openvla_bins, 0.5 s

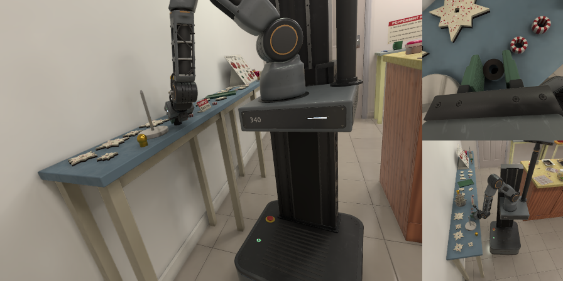R -142 -96 849, -29 33 90, 86 -31 40, 32. Base. Camera 1042, -20 -93 -32

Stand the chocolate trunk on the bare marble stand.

128 128 128 126 128 128 80 128 128 128
